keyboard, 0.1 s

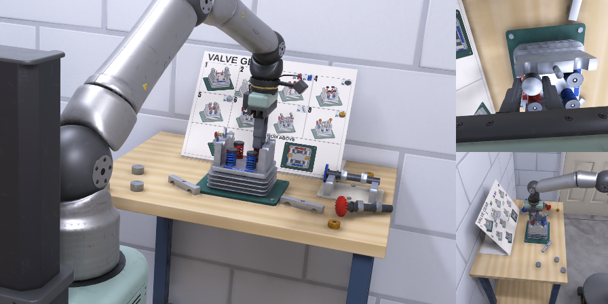R 108 433 1512, 0 100 0, -28 0 -96, 29. Camera 545, 2 29 96, 100 -8 0

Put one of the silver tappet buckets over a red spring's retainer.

> f2 x29
